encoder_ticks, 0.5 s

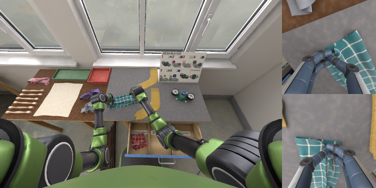R joints -30 17 80 -3 -57 -169, 565 64 782, -2 6 -100, -93 -36 0, 0, tips 0 -4 146, 12 2 147, -12 1 147. L joints 11 -2 104 24 -69 141, 508 263 781, 1 0 -100, 90 -43 1, 0, tips 0 2 143, 12 -1 146, -12 2 145. Torso joints 609. Base. Head 0 57. Camera 103 1 1601, 54 0 -84, 0 -100 0
1706,2237,2961,2012,1404,125,0,0,-4,146,12,2,147,-12,1,147,2178,2024,3226,2326,1265,3653,0,0,2,143,12,-1,146,-12,2,145,609,0,0,2048,2049,2699

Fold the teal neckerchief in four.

1698,2227,2973,1973,1396,170,0,0,23,129,12,-20,135,-12,-20,134,2179,1999,3251,2312,1274,3679,0,0,-19,130,12,17,136,-12,19,135,609,0,0,2048,2049,2699
